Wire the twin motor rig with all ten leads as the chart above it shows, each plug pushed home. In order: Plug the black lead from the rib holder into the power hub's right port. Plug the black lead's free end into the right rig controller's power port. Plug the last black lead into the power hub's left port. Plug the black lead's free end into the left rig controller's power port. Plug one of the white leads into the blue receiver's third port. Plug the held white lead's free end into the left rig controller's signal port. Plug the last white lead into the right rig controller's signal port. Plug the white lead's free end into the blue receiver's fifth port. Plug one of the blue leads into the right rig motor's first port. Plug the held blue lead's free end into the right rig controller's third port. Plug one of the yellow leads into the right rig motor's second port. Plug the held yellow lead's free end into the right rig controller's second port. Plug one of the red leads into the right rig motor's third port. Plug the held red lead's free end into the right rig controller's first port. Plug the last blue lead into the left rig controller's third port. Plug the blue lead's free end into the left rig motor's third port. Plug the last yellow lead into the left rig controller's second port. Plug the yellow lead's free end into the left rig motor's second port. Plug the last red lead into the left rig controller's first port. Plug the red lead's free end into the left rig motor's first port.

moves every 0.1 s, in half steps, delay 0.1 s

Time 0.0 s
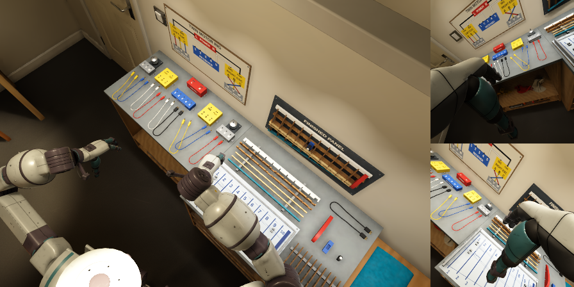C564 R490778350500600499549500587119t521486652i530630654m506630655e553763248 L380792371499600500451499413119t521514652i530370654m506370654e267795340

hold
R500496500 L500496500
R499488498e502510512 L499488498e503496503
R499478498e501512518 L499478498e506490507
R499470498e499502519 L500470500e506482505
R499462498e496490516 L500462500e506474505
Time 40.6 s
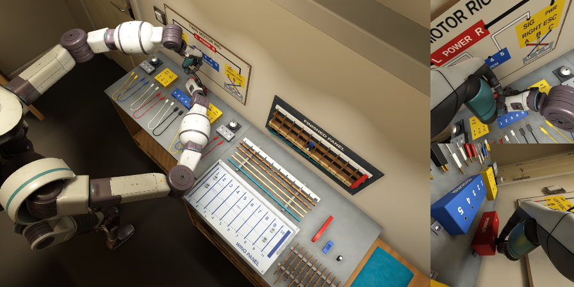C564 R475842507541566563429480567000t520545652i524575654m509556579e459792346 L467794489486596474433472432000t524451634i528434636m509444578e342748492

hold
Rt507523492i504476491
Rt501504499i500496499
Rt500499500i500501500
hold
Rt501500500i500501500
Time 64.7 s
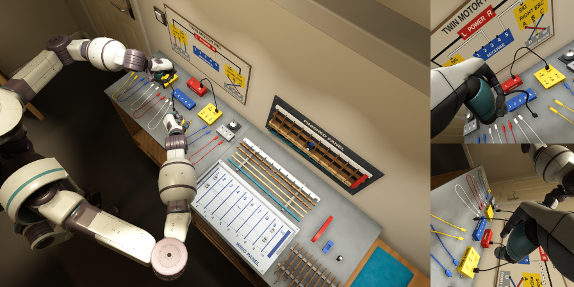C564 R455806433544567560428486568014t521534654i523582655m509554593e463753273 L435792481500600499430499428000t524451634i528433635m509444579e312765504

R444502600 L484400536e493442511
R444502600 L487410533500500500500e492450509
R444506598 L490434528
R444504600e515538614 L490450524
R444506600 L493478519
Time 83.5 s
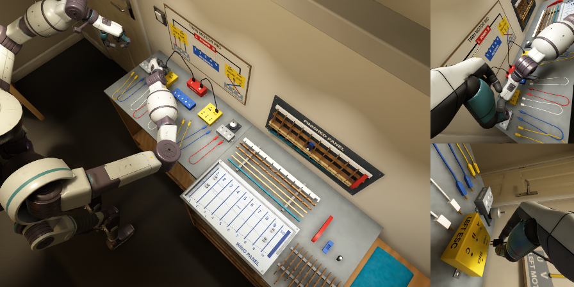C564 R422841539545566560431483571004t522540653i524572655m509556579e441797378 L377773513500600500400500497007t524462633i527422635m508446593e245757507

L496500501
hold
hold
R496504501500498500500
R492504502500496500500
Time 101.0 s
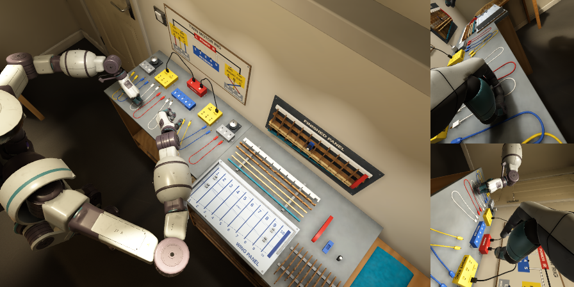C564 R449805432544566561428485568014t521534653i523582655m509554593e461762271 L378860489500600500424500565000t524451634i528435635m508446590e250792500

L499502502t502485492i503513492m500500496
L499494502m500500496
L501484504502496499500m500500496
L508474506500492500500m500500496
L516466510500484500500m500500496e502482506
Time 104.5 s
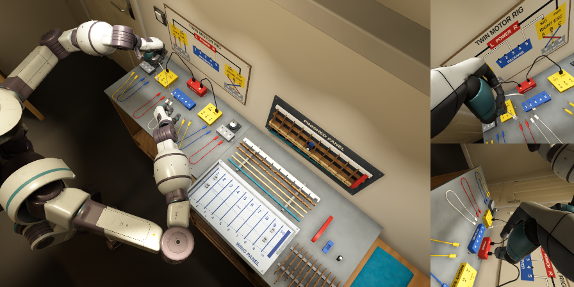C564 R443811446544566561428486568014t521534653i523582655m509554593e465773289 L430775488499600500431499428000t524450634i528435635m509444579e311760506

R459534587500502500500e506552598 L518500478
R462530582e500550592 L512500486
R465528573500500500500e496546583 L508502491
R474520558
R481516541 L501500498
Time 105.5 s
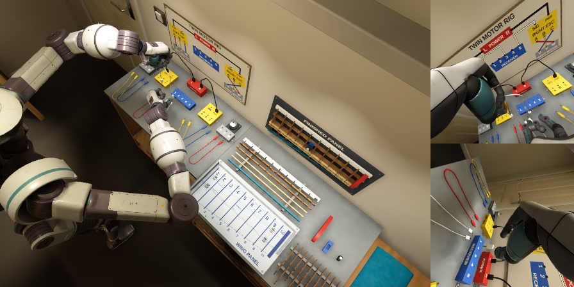C564 R431821472544566560428486568014t521534653i523582655m509554593e464787315 L434775483499600500431500428000t524450634i528435635m509444579e315760504

hold
hold
hold
hold
hold
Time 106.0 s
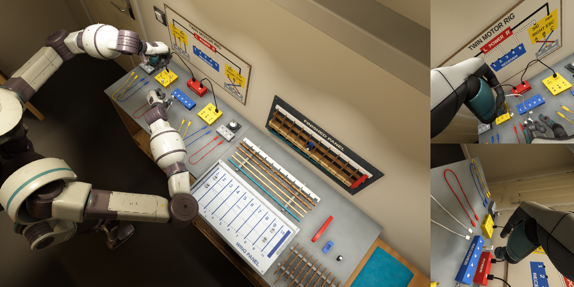C564 R431821472544566560428486568014t521534653i523582655m509554593e464787315 L434775483499600500431499428000t524450634i528435635m509444579e315760504

hold
hold
R502510508502504501500
R507522515506508505500
R509534522508514506500
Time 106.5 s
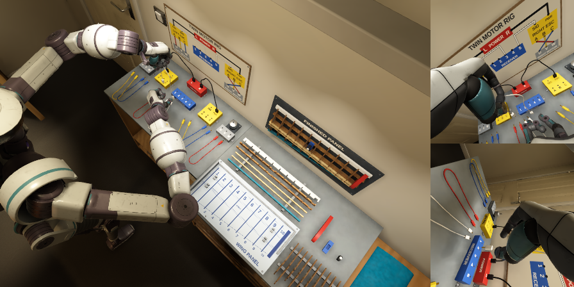C564 R431822473545566560430485569014t521534653i523582655m509554593e463791316 L434775483499600500431500428000t524450634i528435635m509444579e315760504

R512538528512516507500
R516536526510512505500
R517524522505508503500
R518512520
R515510514502500499500
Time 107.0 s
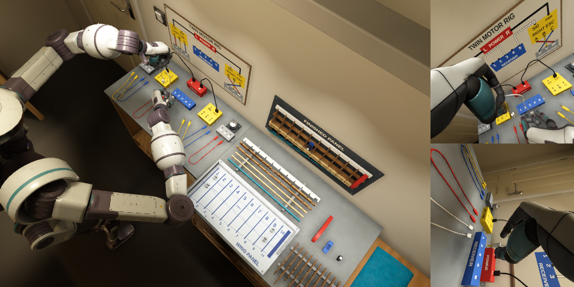C564 R435830479548565560438477575014t521534653i523582655m509554593e457802319 L434775483499600500431500428000t524450634i528435635m509444579e315760504

R511506507
L500500500
hold
hold
R498500499t500502500i500499500
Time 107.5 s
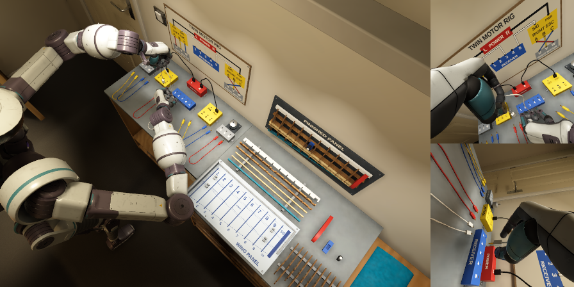C564 R437831480548564560438476574014t521534653i523582655m509554593e457802319 L434775483499600500431499428000t524450634i528435635m509444579e315760504

R495500497t500505500i501496500
hold
Rt500505500i501496500
Rt500504500i500496500
Rt500504500i500496500
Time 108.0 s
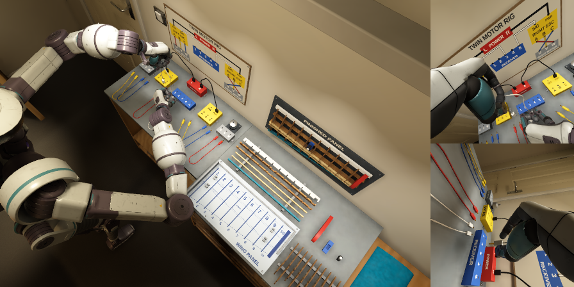C564 R436831480548564560438476574006t522540653i524578655m509554593e457802319 L434775483499600500431499428000t524450634i528435635m509444579e315760504

Rt500504500i500496500
Rt499504500i500496500
Rt499504500i500496500
Rt500501499i500499499
Rt501505498i501495498m500500498
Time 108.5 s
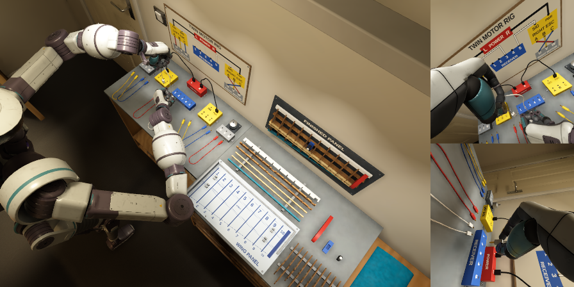C564 R436831480548564560438476574000t521544654i524574655m509554593e457802319 L434775483499600500431499428000t524450634i528435635m509444579e315760504

Rt501509497i501492497m500499496
Rt501510497i501491497
R506502507500498500500m500500496 L499508502
R517506516498494499500m500500496 L497522505498500501500
R533510528496490499500m500500496 L495544510
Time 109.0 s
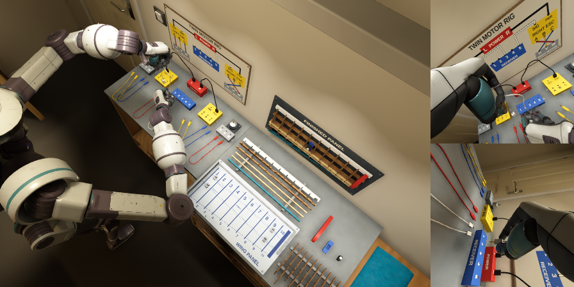C564 R437831481547564561437477574000t521545653i524572654m509554588e458800320 L434776484499600500431499428000t524450634i528435635m509444579e314761504

R547516540496486499500m500500496 L492562515
R551522543496486501500 L491574517
R542528535498490501500m500500496 L491574517e468536503
R528528525 L490564516499500498500e471528502
R518528518m500500496 L492546509
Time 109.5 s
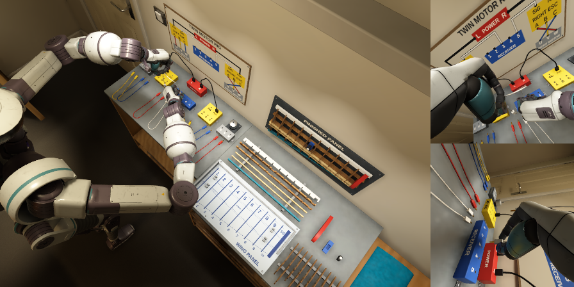C564 R448837491541566563429479568000t521545653i524572654m509554582e464787330 L431793488499600499431499428000t524450634i528435635m509444579e307770505

R512518511 L495526506
Rm500501498 L499510502
R502502499
hold
hold
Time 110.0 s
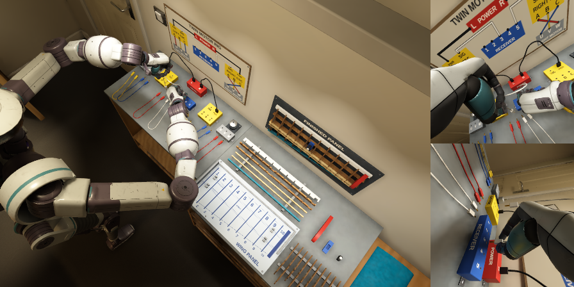C564 R450840493541566563429479568000t521545653i524572654m509555579e464786332 L431798489500600499431499428000t524450634i528435635m509444579e306772505

hold
hold
hold
R500504500
R500510500
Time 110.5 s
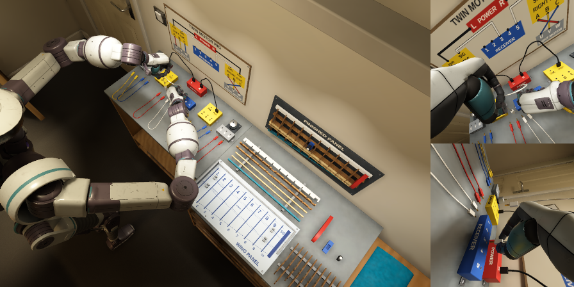C564 R450840493541566563429479568000t521545653i524572654m509555579e464786332 L431798489500600499431499428000t524450634i528435635m509444579e306772505

R500510500
R502508499
R502510499
R502514499
R500510500
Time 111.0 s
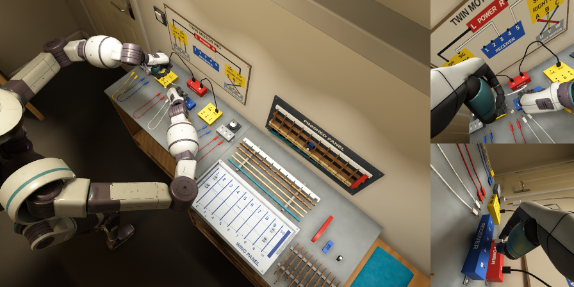C564 R450843493541566563429479568000t521545653i524573654m509555579e463787332 L431798488500600499431499428000t524450634i528435635m509444579e306772505

Rt502509498m500501500
hold
hold
Rt504518494i503482494m500500502
R500506500t506530486i506469486
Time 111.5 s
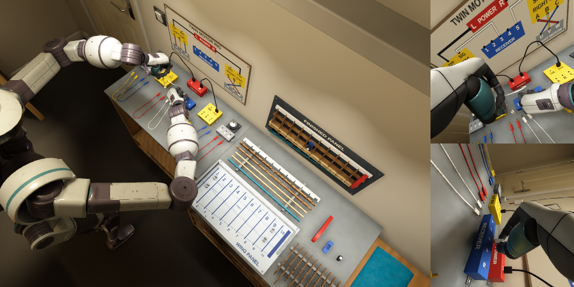C564 R450844493541565563429479568000t521546653i524573654m509556579e463788332 L431798488500600499431499428000t524450634i528435635m509444579e306772505

Rt507537482i508463482m500500501
R500508500i508463481m500500499
R500510500i508462481
R500512500
R502516499m500500499
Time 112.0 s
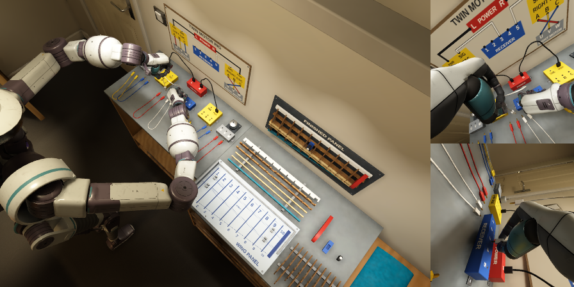C564 R450844493541565564429479568000t520548652i524573654m509556579e463788332 L431798488500600499431499428000t524450634i528435635m509444579e306772505

R504520499
R504520499
R505524496
R505526496
R508524498
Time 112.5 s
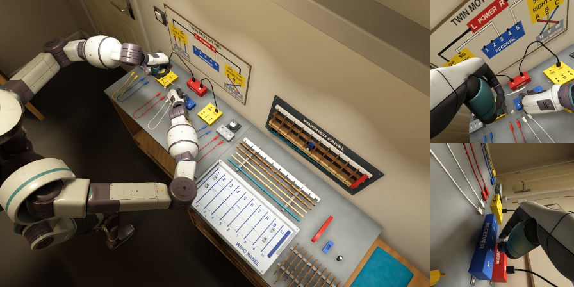C564 R450846492541565564429478567000t518549651i524573655m509556579e463789332 L430798488500600499431499428000t524450634i528435635m509444579e306772505

R508524498496500499500
Rt512533484
R504522499t509534483
R502520499
R500514500
